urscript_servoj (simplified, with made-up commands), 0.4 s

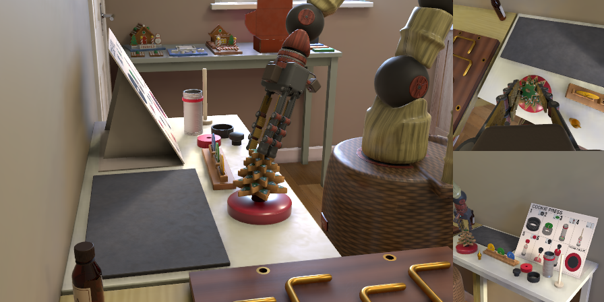R joints -18 -26 31 131 35 20 -40, 402 180 153, 37 33 -87, 48 -87 -12, 42. Torso joints 228. Camera 563 1211 512, -8 -94 -34, -100 8 0
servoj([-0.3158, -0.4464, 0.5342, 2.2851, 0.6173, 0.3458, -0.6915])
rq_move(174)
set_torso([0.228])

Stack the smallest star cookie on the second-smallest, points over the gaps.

servoj([-0.3171, -0.4443, 0.5299, 2.2862, 0.6112, 0.3469, -0.6845])
rq_move(149)
